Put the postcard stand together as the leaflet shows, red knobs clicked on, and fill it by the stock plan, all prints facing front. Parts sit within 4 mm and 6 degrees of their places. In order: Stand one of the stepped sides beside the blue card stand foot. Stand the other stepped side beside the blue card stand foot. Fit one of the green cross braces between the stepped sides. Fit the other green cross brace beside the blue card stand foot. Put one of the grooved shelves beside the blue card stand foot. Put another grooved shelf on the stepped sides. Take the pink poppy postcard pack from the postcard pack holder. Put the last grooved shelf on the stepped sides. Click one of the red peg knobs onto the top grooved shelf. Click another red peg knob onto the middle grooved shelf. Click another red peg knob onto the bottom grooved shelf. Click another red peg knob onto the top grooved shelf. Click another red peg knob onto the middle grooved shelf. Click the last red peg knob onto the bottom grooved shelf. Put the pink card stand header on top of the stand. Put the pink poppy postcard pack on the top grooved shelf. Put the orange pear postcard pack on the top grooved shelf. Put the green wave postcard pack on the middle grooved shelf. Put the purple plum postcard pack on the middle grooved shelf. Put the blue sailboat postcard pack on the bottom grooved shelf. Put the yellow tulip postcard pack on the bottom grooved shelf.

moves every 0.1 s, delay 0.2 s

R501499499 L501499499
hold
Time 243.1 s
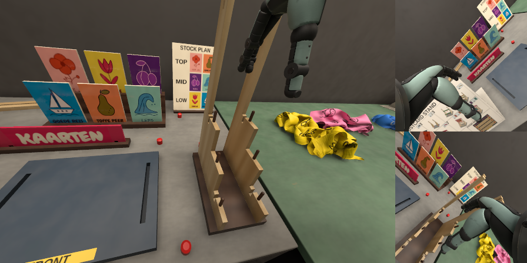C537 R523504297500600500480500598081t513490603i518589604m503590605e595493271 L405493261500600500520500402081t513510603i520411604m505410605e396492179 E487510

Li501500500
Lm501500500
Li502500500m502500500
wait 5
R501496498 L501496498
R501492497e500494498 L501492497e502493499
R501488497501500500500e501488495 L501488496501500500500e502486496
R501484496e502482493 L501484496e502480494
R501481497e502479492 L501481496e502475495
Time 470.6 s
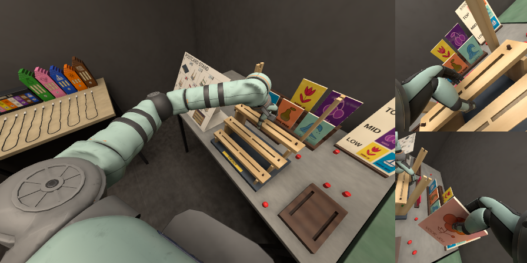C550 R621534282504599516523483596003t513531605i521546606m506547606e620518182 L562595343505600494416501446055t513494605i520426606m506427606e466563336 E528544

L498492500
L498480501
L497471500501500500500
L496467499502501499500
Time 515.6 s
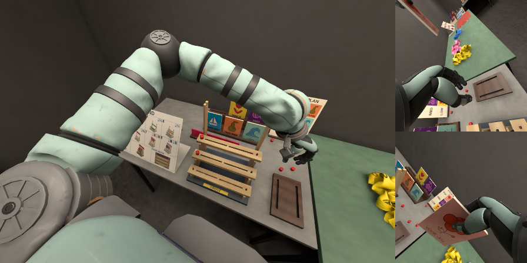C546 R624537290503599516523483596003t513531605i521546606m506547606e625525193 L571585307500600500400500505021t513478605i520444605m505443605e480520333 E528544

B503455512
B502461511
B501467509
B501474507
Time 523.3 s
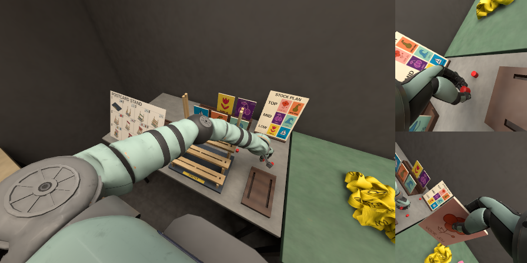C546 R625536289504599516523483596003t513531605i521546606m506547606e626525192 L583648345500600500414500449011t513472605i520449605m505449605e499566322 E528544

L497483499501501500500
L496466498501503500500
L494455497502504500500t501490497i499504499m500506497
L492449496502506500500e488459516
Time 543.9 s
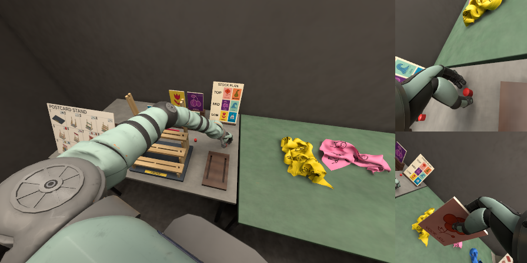C546 R625536289504599516523483596003t513531605i521546606m506547606e626524191 L541657377500600500419500441029t513482604i520440605m505439605e472566337 E528544

hold
hold
Lt500496500i500503500m500502500
Lt500494500i500505500m500505500
Li500505500
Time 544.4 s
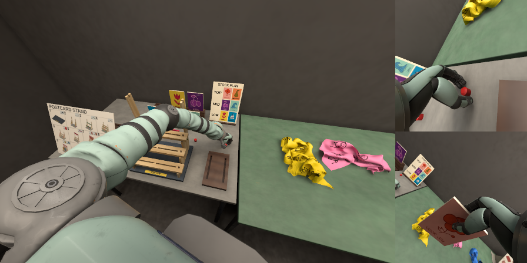C546 R625536289504599516523483596003t513531605i521546606m506547606e626524191 L541658378500600500419500441029t513481604i520440605m505440605e473567337 E528544

Lt500495500i500505500m500505500
Lt500496500i500505500m500505500
Lt500496500i500505500m500505500
Lt500496500i500505500m500505500
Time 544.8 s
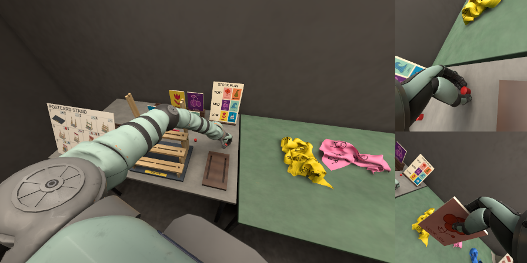C546 R625536289504599516523483596003t513531605i521546606m506547606e626524191 L541658378500600500419500441016t513475604i520446605m505446605e473567337 E528544

Lt500501500i500506500m500505500
Lt500497499i500502499m500501499
Lt501492497i499502498m500502498
Lt501487496i499502498
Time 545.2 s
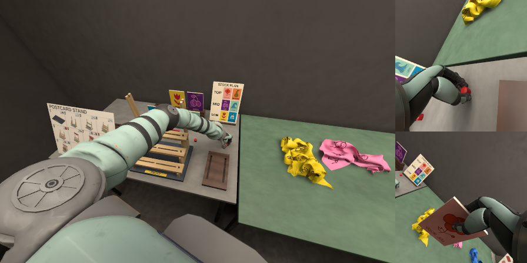C546 R625536289504599516523483596003t513531605i521546606m506547606e626524192 L541658378500600500419500441012t513475605i520451606m505450606e473567337 E528544

L499493498t501489497m500503499
L499488498t501491498i499505499
L498484499t501493498
L497481499m500505498
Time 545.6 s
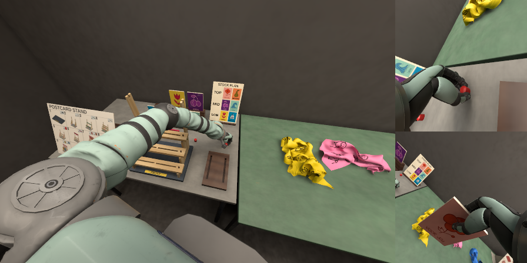C546 R625536289504599516523483596003t513531605i521546606m506547606e626524191 L541656377500600500419500441010t513472604i520449605m505448605e472565337 E528544

L498480498e497483504
L498483498
L499489498
hold
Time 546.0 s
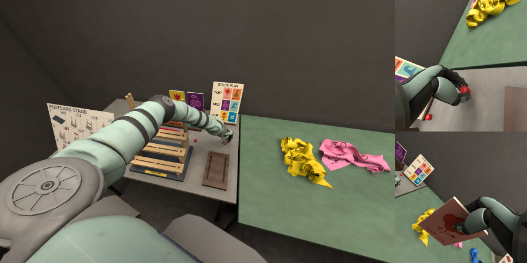C546 R625537289504599516523483596003t513531605i521546606m506547606e626524191 L541649378500600500419500441010t513472604i520449605m506449605e470559339 E528544

hold
hold
Le497505500
Le489515500
Le485522498
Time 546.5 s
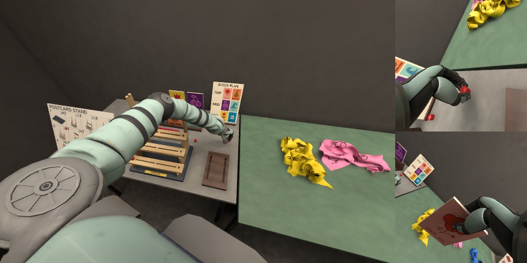C546 R625537289504599516523483596003t513531605i521546606m506547606e626525191 L541648378500600500419500441010t513472604i520450605m506449605e469559339 E528544

Le485524496
L498498500e487525495
Le489527493
Le491527491
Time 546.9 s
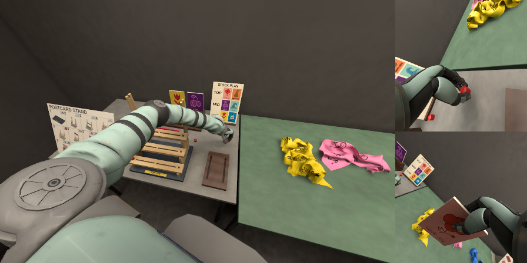C546 R625537289504599516523483596003t513531605i521546606m506547606e626525191 L541648377499600500419499441010t513472604i520450605m506449605e462569338 E528544

L500498499e494527489
Le496527488
L498499500e498520490
Le500510495
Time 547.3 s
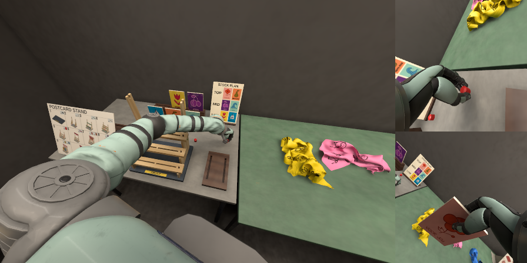C546 R625537289504599516523483596003t513531605i521546606m506547606e626524191 L541648377499600499419499441010t513472604i520450605m506449605e459580334 E528544

hold
L500498499
hold
L499497499
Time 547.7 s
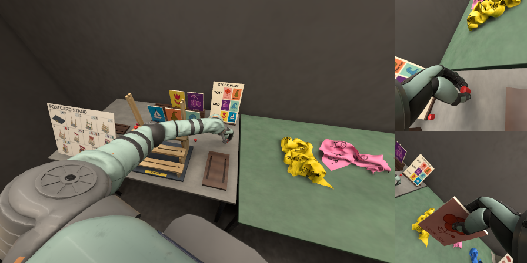C546 R625536289504599516523483596003t513531605i521546606m506547606e626524192 L541648377499600500419499441010t513472604i520450605m506449605e459583333 E528544

L498488496501497499500
L496476492502493499500
L494469483502489499500
L493465474503487499500
